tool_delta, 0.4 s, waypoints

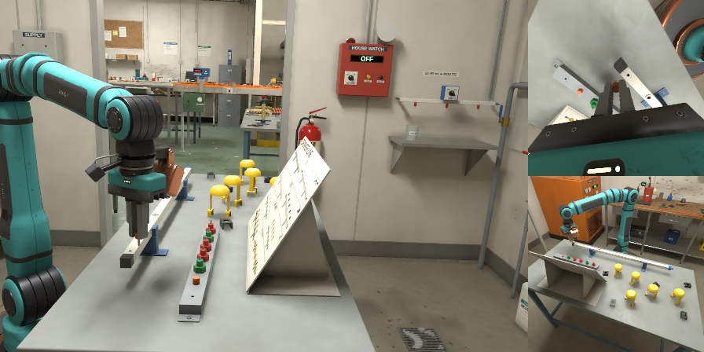R -236 325 821, 1 100 -1, -87 1 49, 12. Camera 446, 1 24 97, 100 -4 0

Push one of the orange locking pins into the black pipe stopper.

R498525508499500500488
